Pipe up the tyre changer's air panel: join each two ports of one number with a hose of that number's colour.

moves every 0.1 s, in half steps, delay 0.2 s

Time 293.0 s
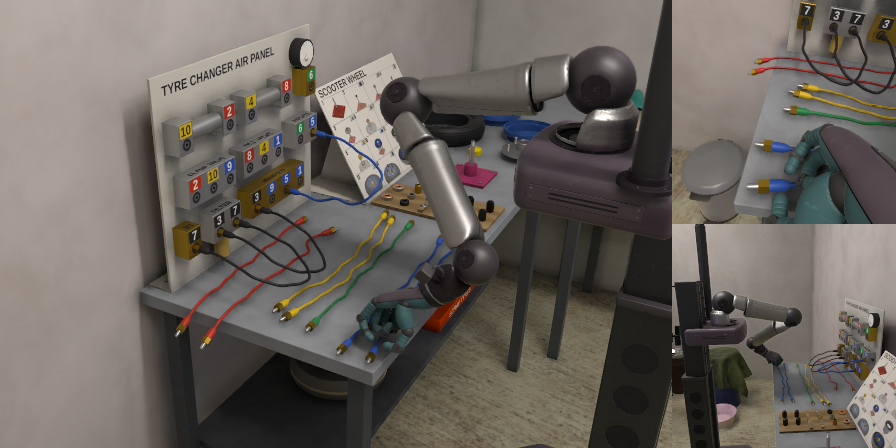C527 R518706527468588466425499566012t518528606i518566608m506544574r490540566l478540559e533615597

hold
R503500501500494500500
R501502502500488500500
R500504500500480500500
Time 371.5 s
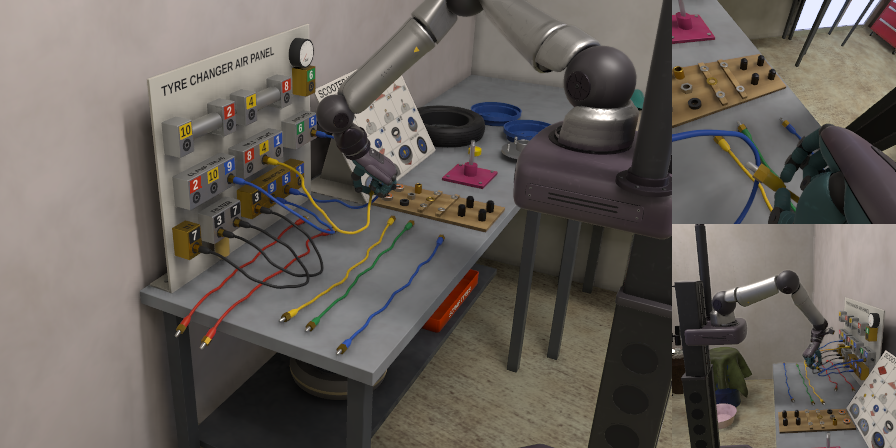C527 R521679629486596525599514501001t517534607i519556609m506545562r490542556l478542551e563569631

R549548444495524499500
R540558449495522499500
R531568457494518497500
R524574465494514497500
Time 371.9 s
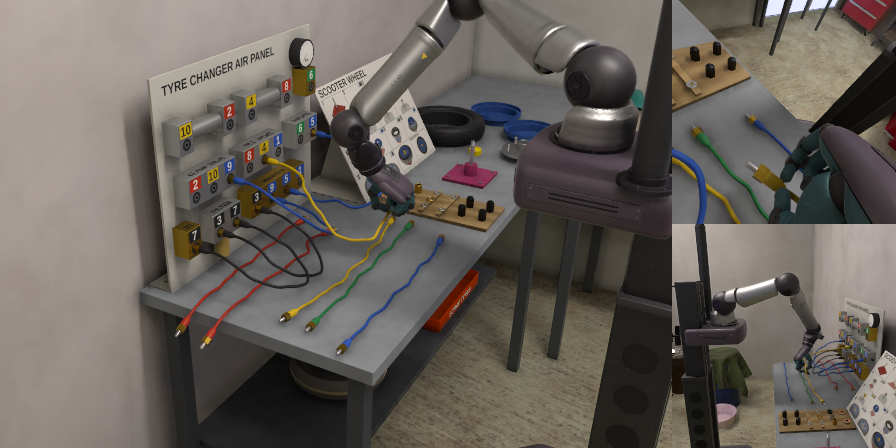C527 R530686619490596525598514486001t517534607i519556609m506545562r490542556l478542551e564571633

R516580477
R511580482496506498500e484568500
R507568489497504499500e488562500
R505554493
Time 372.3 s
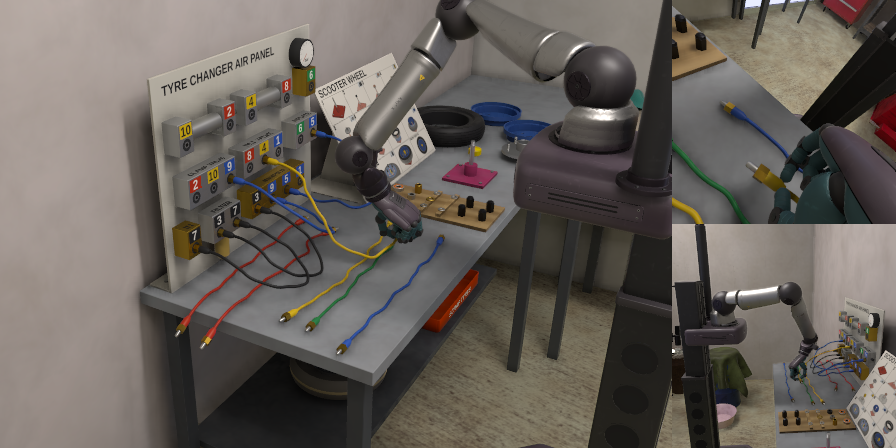C527 R533699613494597522597511478001t517534607i519556609m506545562r490542556l478542551e561581633

R502532496
hold
hold
R503500501
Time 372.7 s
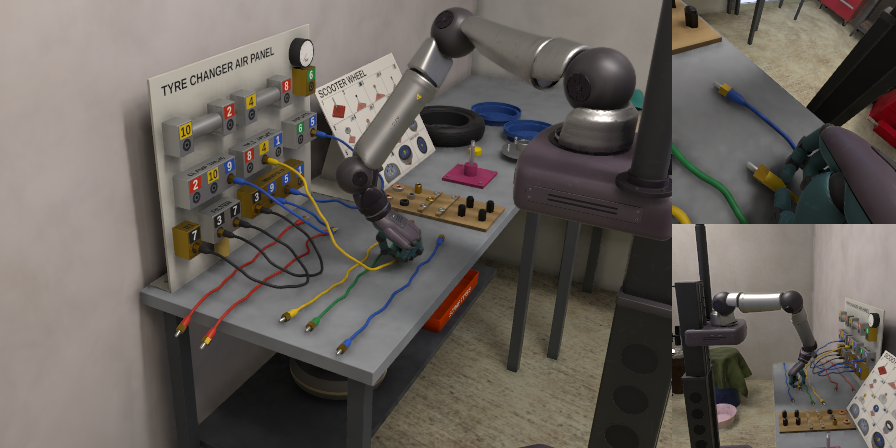C527 R534708612495598521596511476001t517534607i519556609m506545562r490542556l478542551e560590633

hold
Rt502514493i503486492r500501500
Rt501505497i501494497
Rt500499500i500501500r500499500
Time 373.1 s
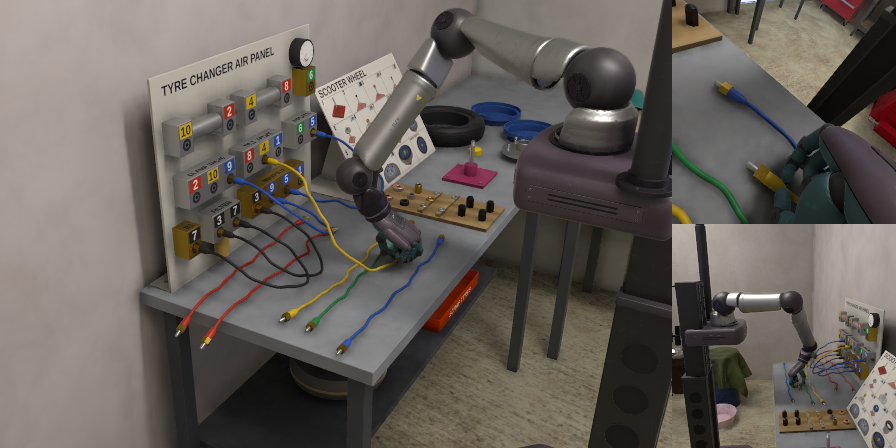C527 R534709612494598521596511476001t517534607i519556609m506545562r490542556l478542551e559590633

Rt500492502i499511502m500500501r500499501l500500501
Rt499490502i498515501m500499505r500499502l500498504
Ri499510500m500500507r500499506l500499503
Rt500497500i499504499m500500507r500499505l501498505
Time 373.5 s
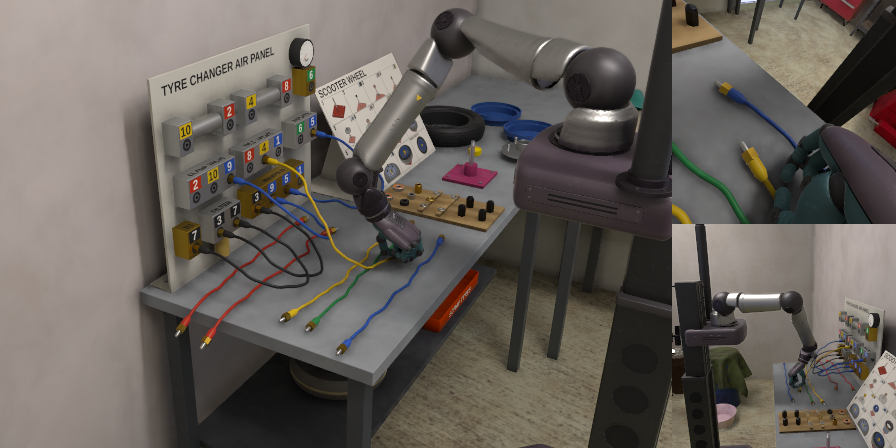C527 R534709612494598521596511476004t517533606i518559609m506545563r490542557l478542551e560590633

Rm500500506l500500503
Rm500499505r500500502l500500503
Rr500500502l500500502
Rr500500502
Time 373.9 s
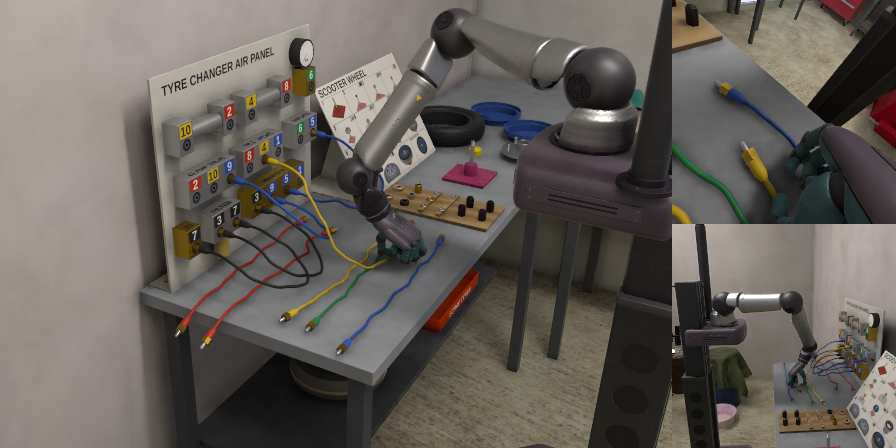C527 R534709612494598521596511476012t517528606i517565608m506544572r490541562l478540556e560590633

Rr500500502
R502498499r500500502l501500501
R501496497503502498500
R499492498507506496500
R495486499515510489500r500500501l500499501
R492482498522514485500
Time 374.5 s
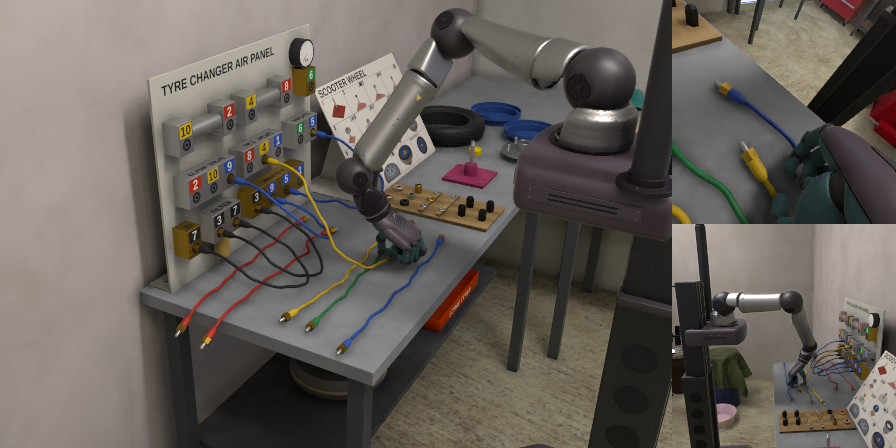C527 R534708612495598522596511476011t517528606i517565608m506543574r490540565l479540559e559590633

R489478497526516481500
R489476497527518480500
R491476496525516479500
R494480497521514484500
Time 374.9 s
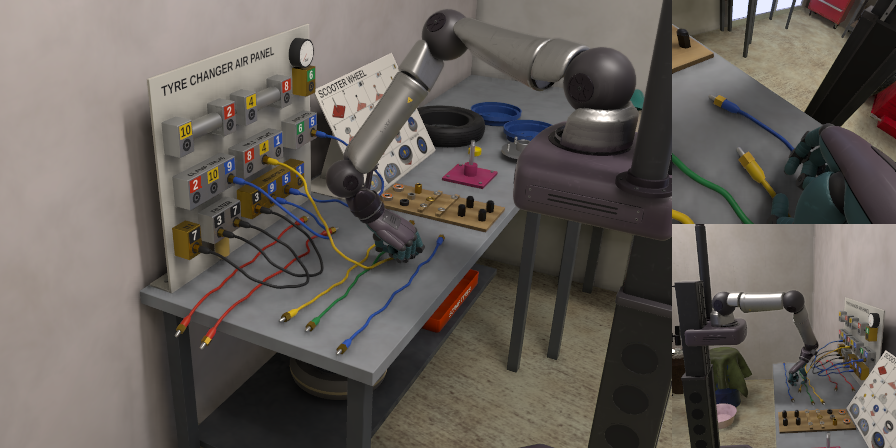C527 R533706612504595532595506470011t517528606i517565608m506543574r490540566l479539560e554590629

R496488498513508490500
hold
hold
hold
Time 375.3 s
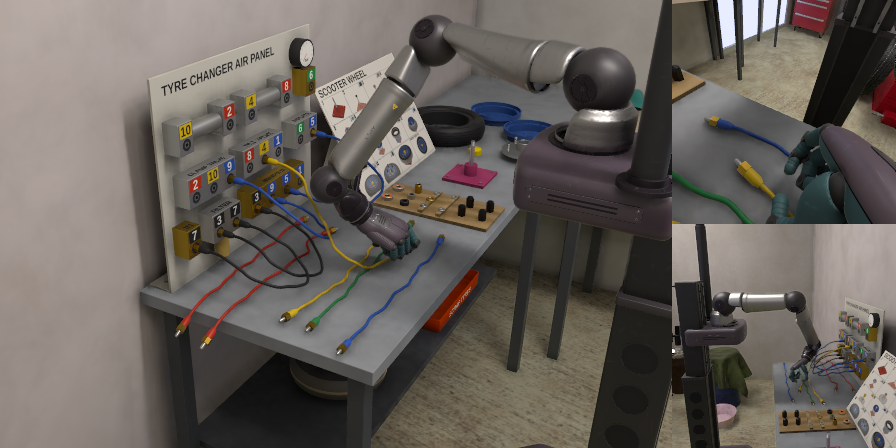C527 R532702612517589543592501462011t517528606i517565608m506543574r490540566l478539560e548592623

R503502505500506500500
R505504509500512500500
R509506516500520500500
R511510519500526500500
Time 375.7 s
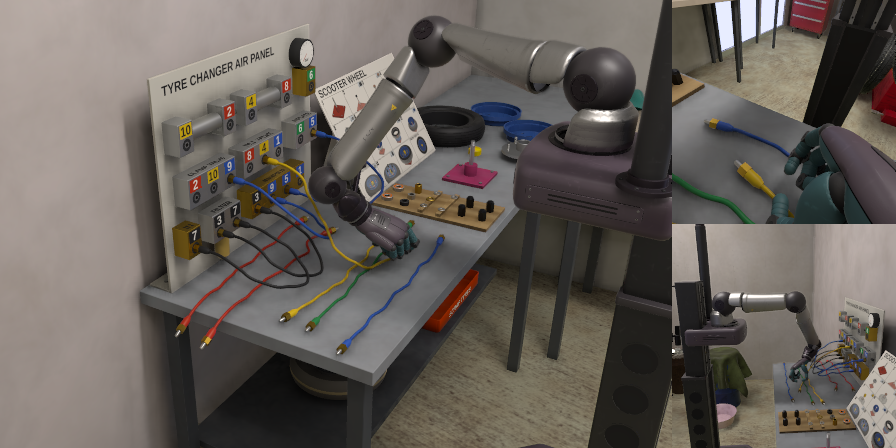C527 R532702612518588543592500460011t517528606i517565608m506543574r490540566l478539560e547592623

R512514525500532500500
R514518529500536500500
R517520529500534500500
R520524527499530498500
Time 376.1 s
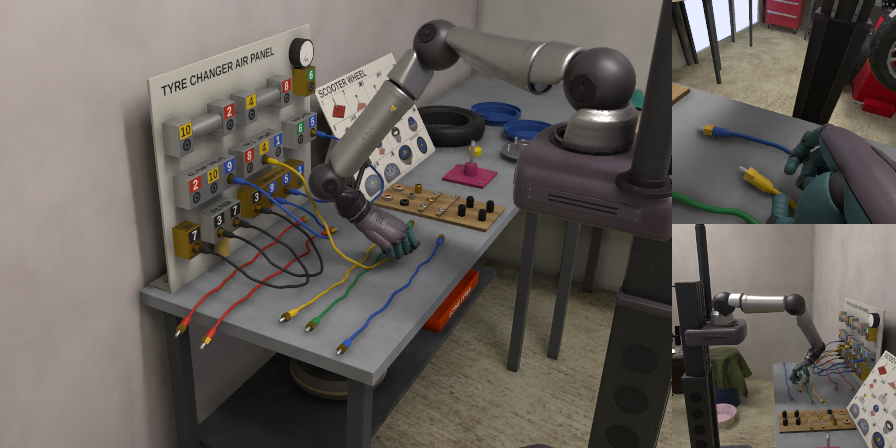C527 R534704616525588540584500446011t517528606i517565608m506543574r490540566l478539560e550594626

R519526521500522500500
R517524518500516500500
R512516509
R507508505
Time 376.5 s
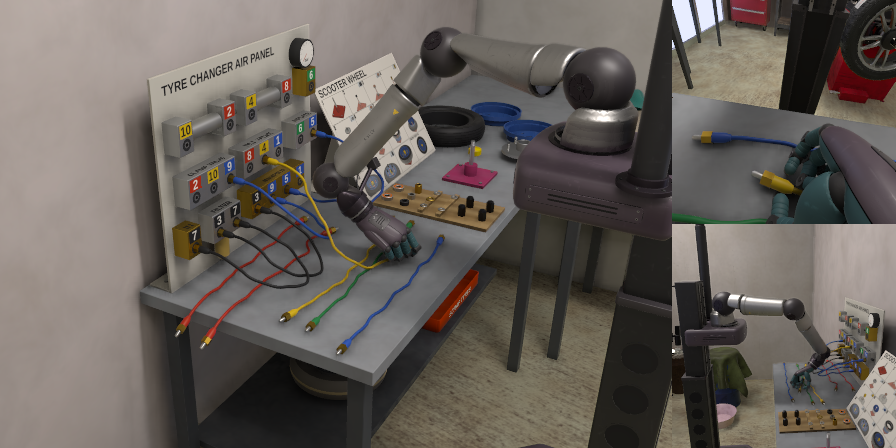C527 R536708620532588535574500433011t517528606i517565608m506543574r490540566l478539560e554599629

hold
hold
hold
Rt500505500i500495500
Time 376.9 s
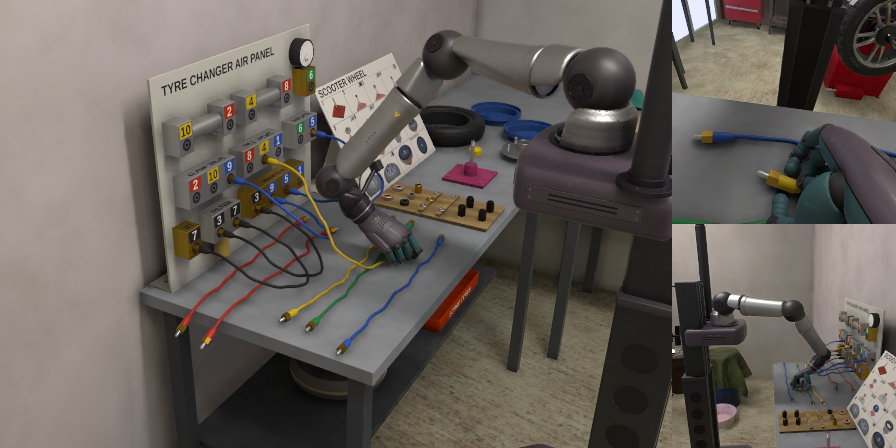C527 R538710621533588534572500431011t517528606i517565608m506543574r490540566l478539560e556600630

hold
Ri500495500
Rt500503500i501495500
Ri501495500
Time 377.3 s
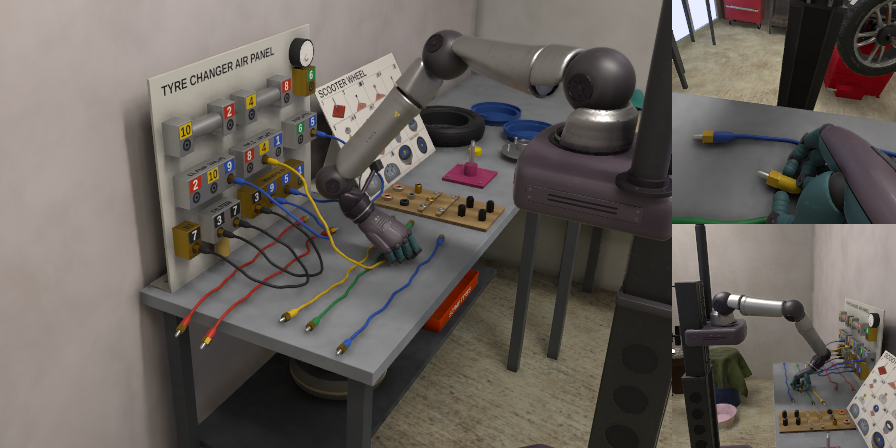C527 R538710621533588534572500431007t518531607i518562608m506543574r490540566l478539560e556600630

Rt500502500i501495500
Rt500501499i500497499
Rt500508495i501491495m500500498r500500498l500500498
Rt501515492i503486491m500500497r500500497l501500497
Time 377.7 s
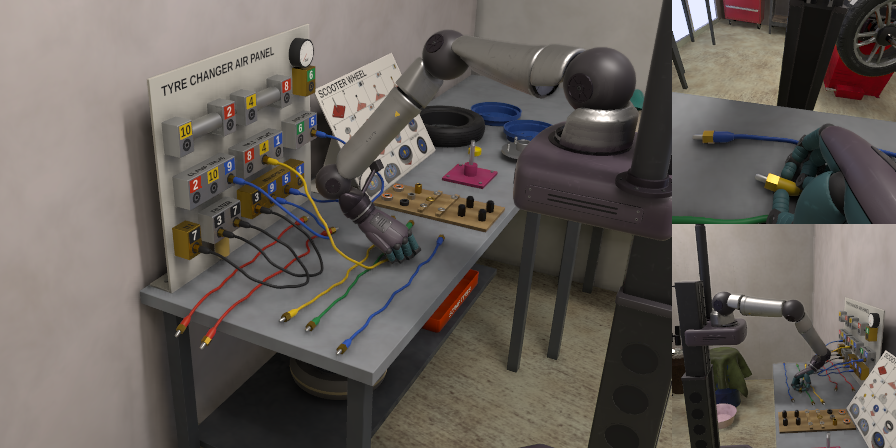C527 R538710621533588534572500431003t518532607i519558609m506543574r490540566l478539560e556600630

Rt501517491i503485491m500500497
Rm500500497r500500497l501501497
Rm500500497r500500497
Ri503485491m500500497l500500498
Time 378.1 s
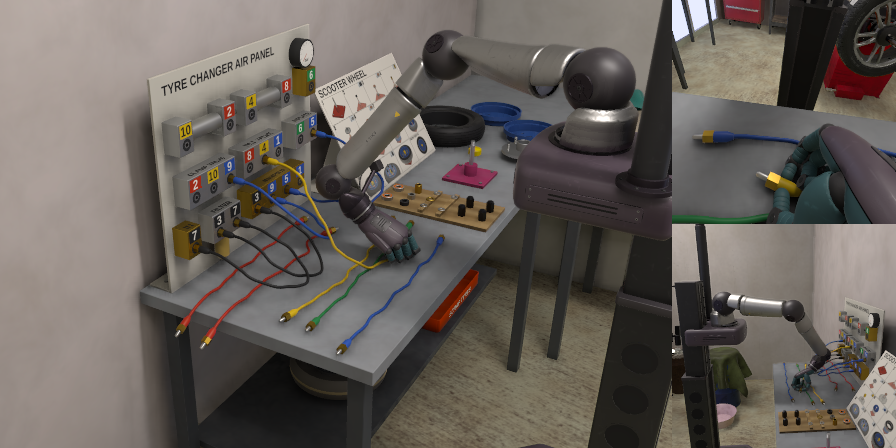C527 R538710621533588534572500431001t518533606i519556608m507543571r490540563l479539557e556600630

Rm500500497r500500497l500500498
hold
Rt501517491m500500497r500501497l500501498
hold
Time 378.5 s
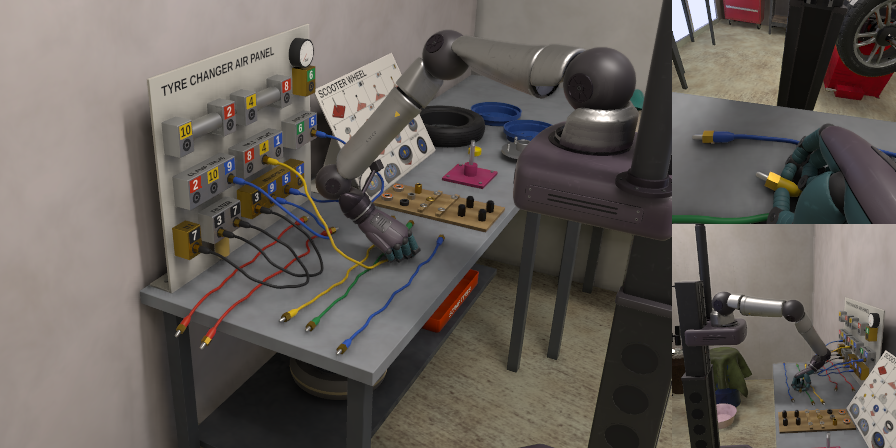C527 R538710621533588534572500431001t518534607i519556608m507543567r490540560l479540554e556600630

hold
R504482500499502505500i503484490m500501498r499501498l500501498
R507460500497502511500
R514430501494494517500
R521410497490482519500m500501499r500502499
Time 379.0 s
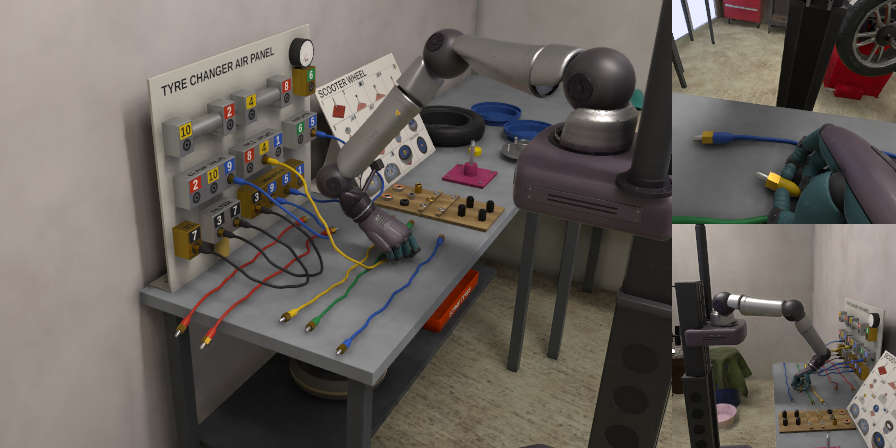C527 R538710621532588534572500431001t518534607i519556608m507544564r490541557l479541552e556600630

R524408493490470515500
R524414489491462512500
R518424487492456507500
R512428489494454506500
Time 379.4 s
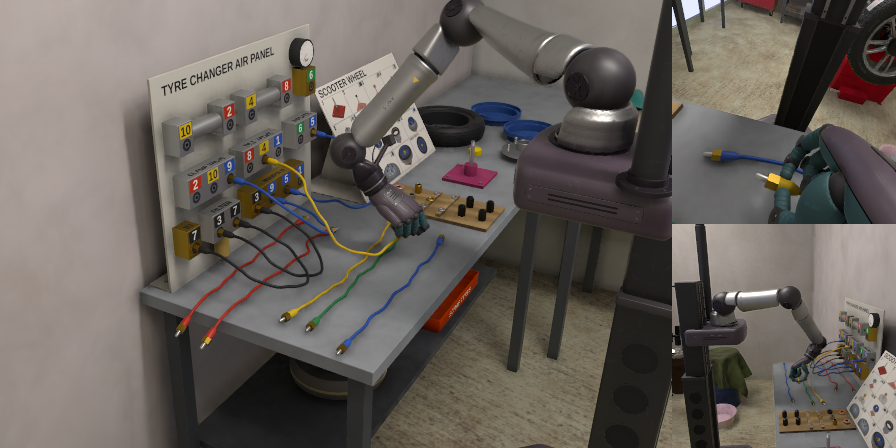C527 R540696621520593532577505437001t517534607i519556609m507545563r490543556l478541551e564585635

R503430489498452504500
R495428491498454504500
R486426492499454503500e506442483
R478422494499454503500
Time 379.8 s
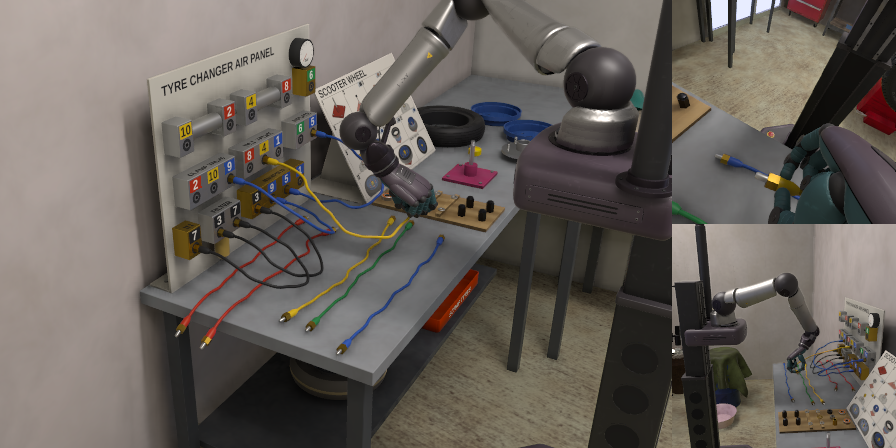C527 R541682619506595532593507463002t517534607i519556609m507545562r490543556l478541551e567571634

R469422495499452503500
R459420496500452504500
R449420500502452503500
R441420502502454503500
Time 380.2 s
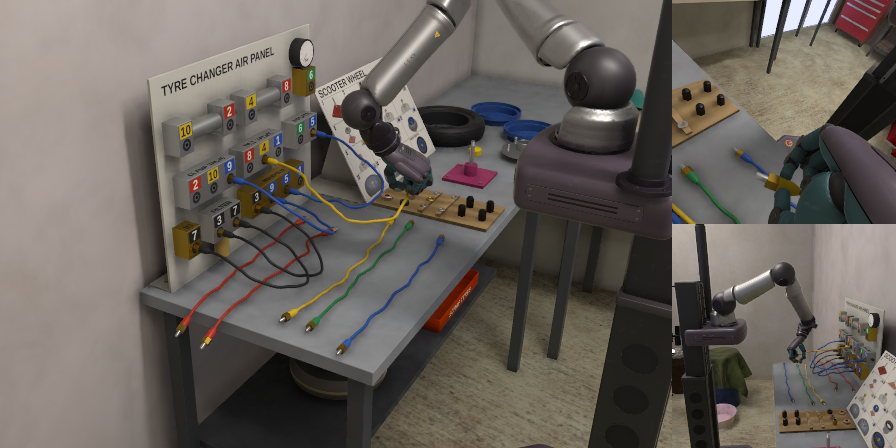C527 R537669618495595531599509490002t517534607i520556609m507545562r490543556l478541551e569561631

R430420503503454501500
R421420507503454501500
R412422507504452502500
R407426507505454504500
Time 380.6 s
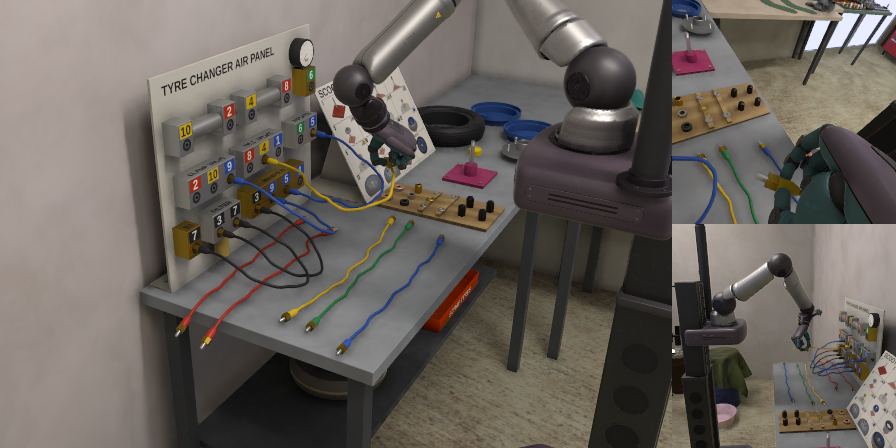C527 R525655618485594529598510519002t517534607i520556609m507545562r490543556l478541551e569552626

R401434504505454504500e482486476
R395438503506454506500e478494478
R392446500504452507500
R388450498503452510500
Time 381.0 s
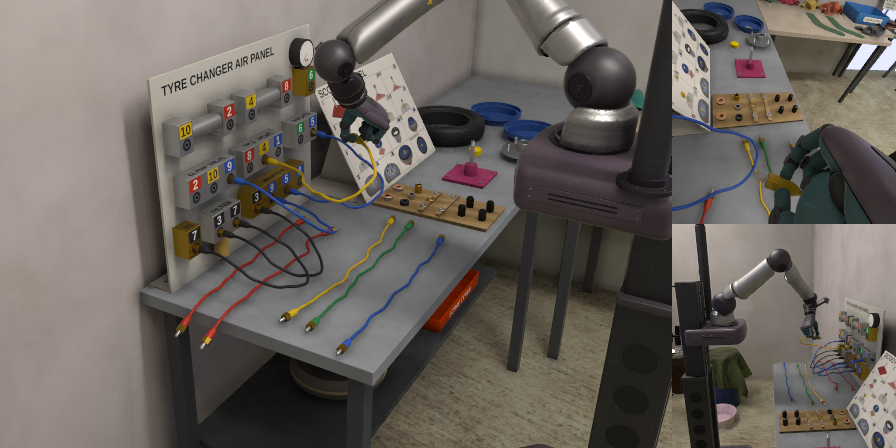C527 R508642619476593526589511545002t517534607i520556609m507545562r490543556l478541551e566547620

R385456497502454511500
R382464499502454511500
R380476505501456509500
R382490513501458509500
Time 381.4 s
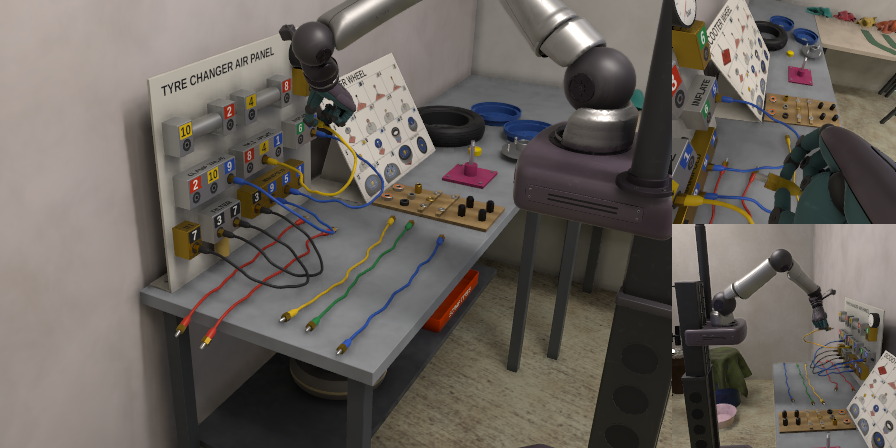C527 R487634619465592519572514568002t517534607i520556609m507545562r490543556l478541551e562546617

R402502518501466509500
R425512518500476507500
R459510512500486504500
R483506507
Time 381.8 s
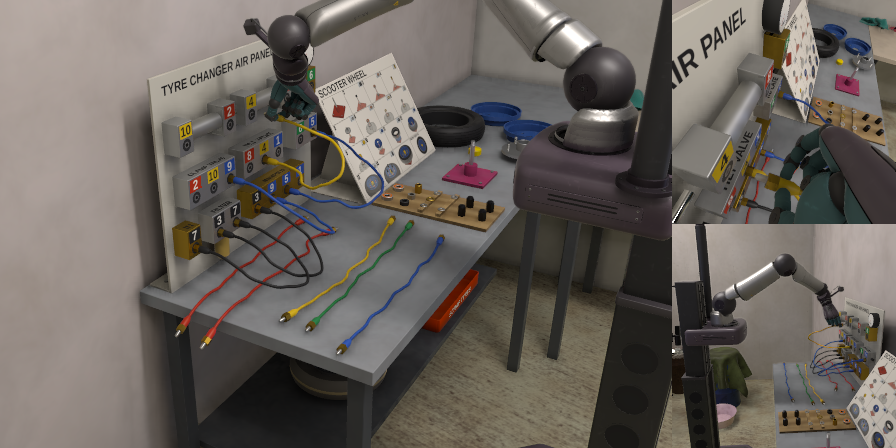C527 R467633620458590509553516583002t517534607i520556609m507545562r490543556l478541551e556551615

hold
hold
hold
R503500501
hold
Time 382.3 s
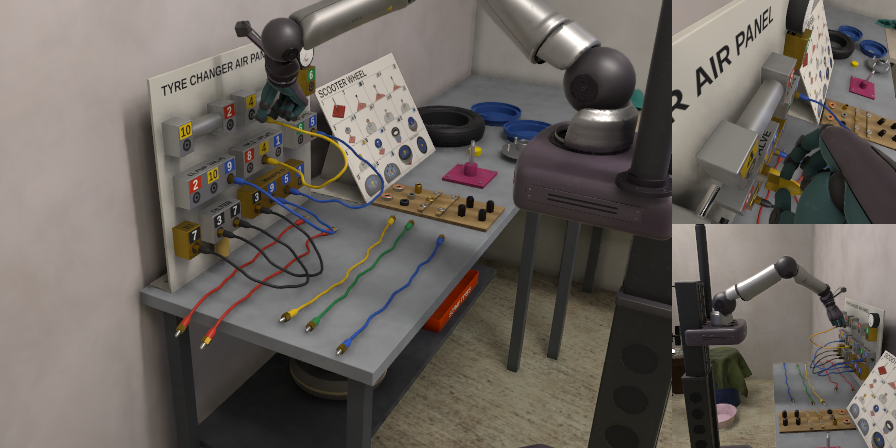C527 R463634621456590508549517585002t517534607i520556609m507545562r490543556l478541551e554553615

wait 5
R503498501498506501500
R504500502497512499500
R504500502497516499500
R502500503499516498500
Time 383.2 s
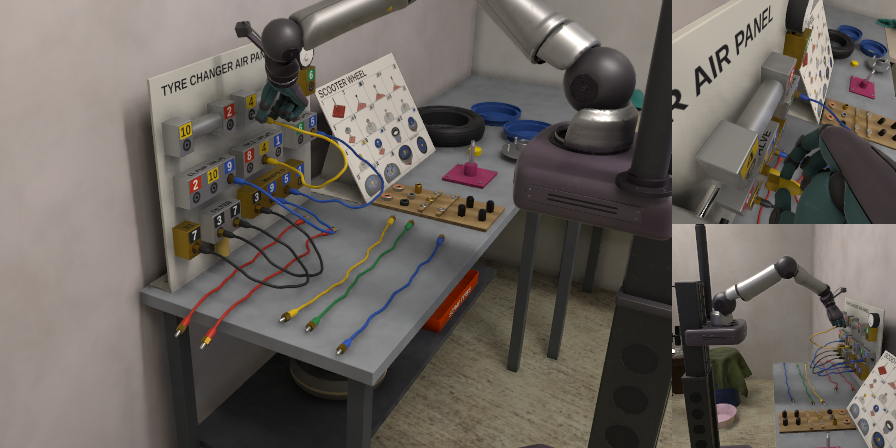C527 R463634621456589508550517585002t517534607i520556609m507545562r490543556l478541551e554554615

R499498503499512498500
R497498506
R495498507
R494498506
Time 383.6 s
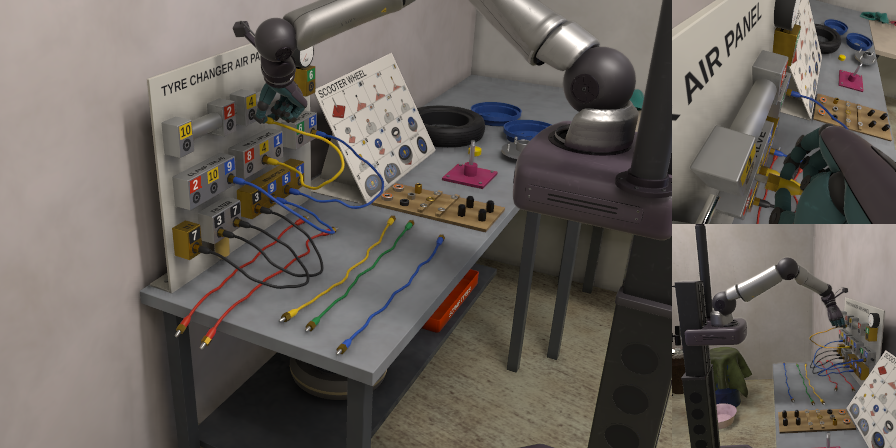C527 R463634622458590511557517580002t516534607i520556609m507545562r490543556l478541551e552555614

R496496505
R495496503
R494492506
R492490507
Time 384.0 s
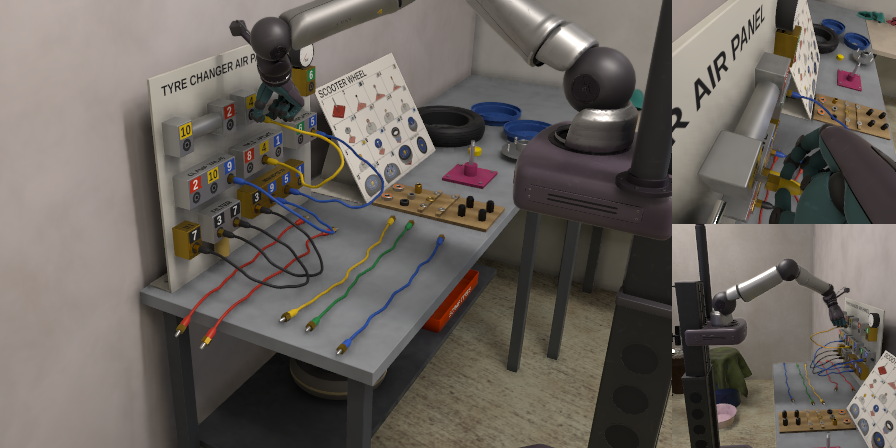C527 R462634623458590511558517579002t516534607i520556609m507545562r490543556l478541551e551556613

R492490509t504516490
R487492510
R484494512
R481494511
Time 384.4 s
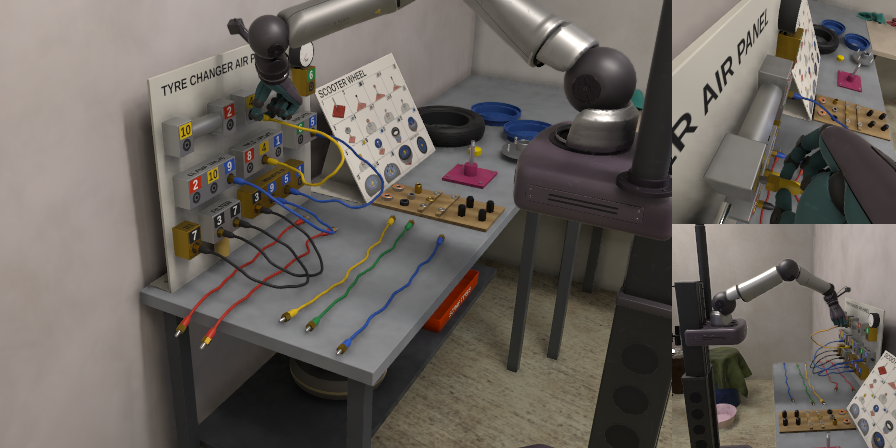C527 R461633624458590511558517579002t516534607i519556609m507545562r490543556l478541551e550557613

R477494513
R474492515
hold
R483494510
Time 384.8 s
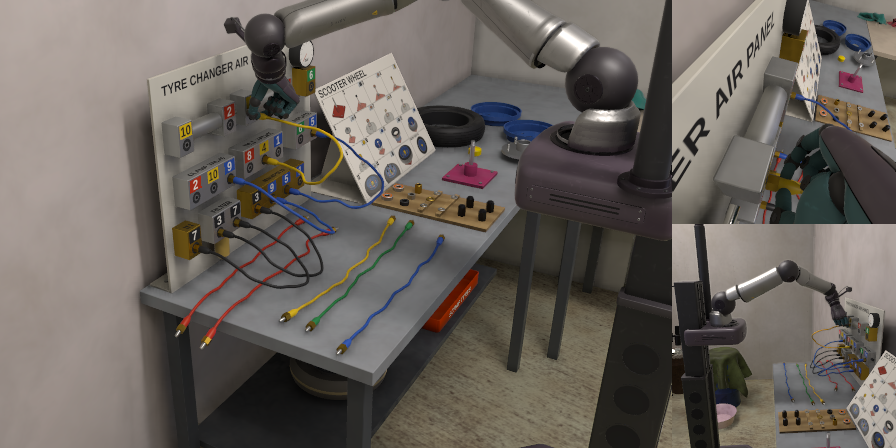C527 R459633625459590511559517579002t516534607i519557608m507545562r490543556l478541551e549558612

R490494506
R498496504
R504496502
R507496500
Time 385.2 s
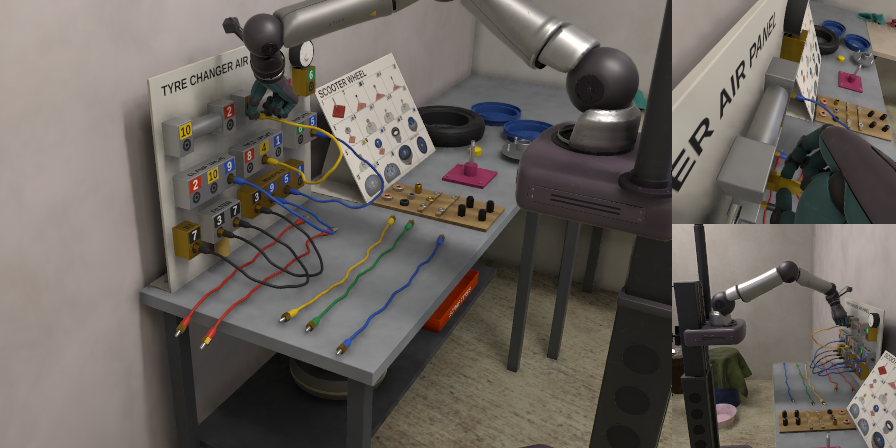C527 R459633624459590511559517579001t516535606i519557608m507545562r490543556l478541551e548558612

R507496500
R506496499
hold
Rt502512494i501488493
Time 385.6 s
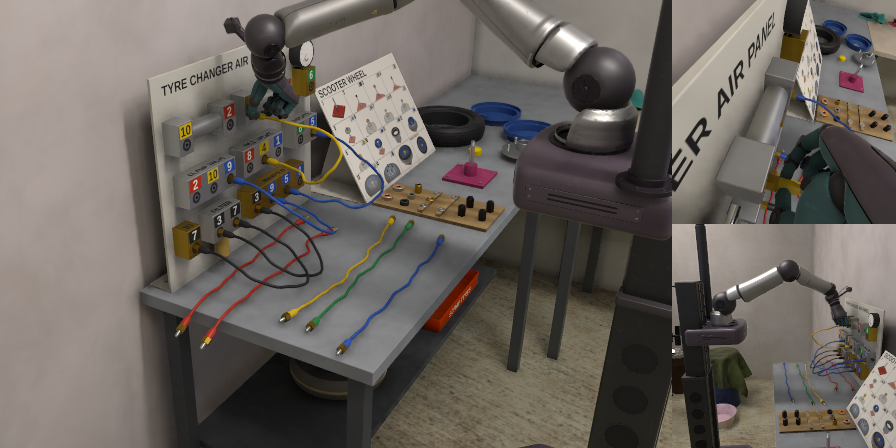C527 R459633624458590511558517579002t516534607i519556608m507545562r490543556l478541551e549557613

Rt502510495i501490494
Rt501512494i500488493
Rt500514492i498487491
R504498500t502515491i502485490
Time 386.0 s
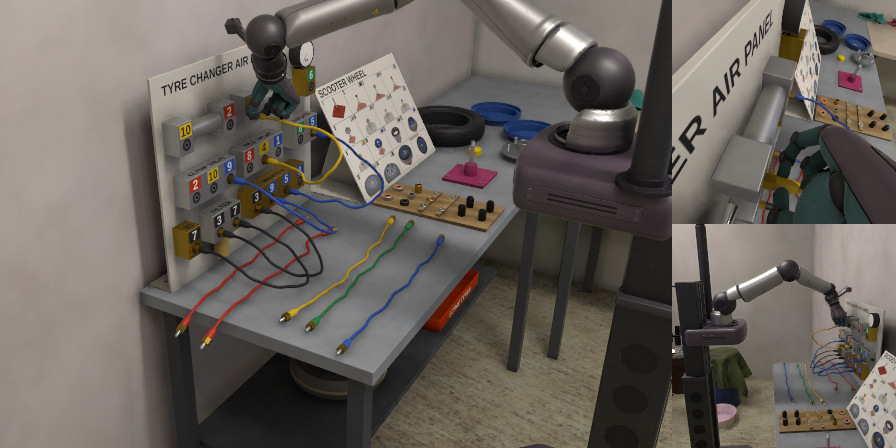C527 R460633624459590511559517579002t519534607i523557609m507545562r490543556l478541551e550557613

Rt503517490i504484489
hold
hold
hold
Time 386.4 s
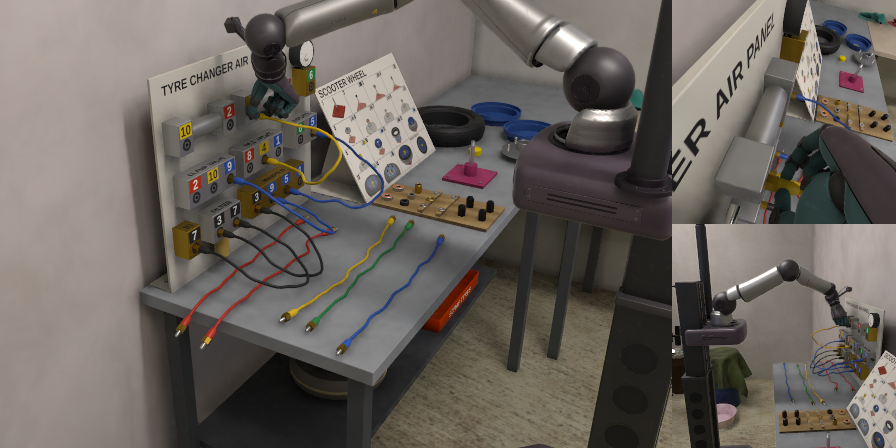C527 R460633624458590511558517579002t517534607i518556609m507545562r490543556l478541551e550557613

hold
Rt501509495i502491495
Rt499500500i500499500
Rt500498500i500502500
Rt500495501i499504500
Rt500492499i499510499m500499503r500499502l500499501
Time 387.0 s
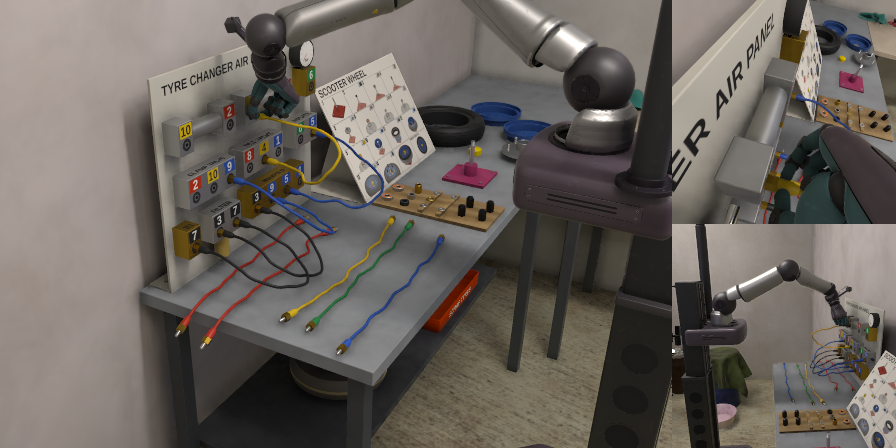C527 R460633624458590511558517579003t517533607i519557609m507545562r490543556l478541551e550557613

Ri499509499m500499506r500496504l501498505
Rt501499499i500505499r500499505l501498505
Rm500500506r500499503l501498504
Rt501503500i500499500m500500506r500501504l500500504
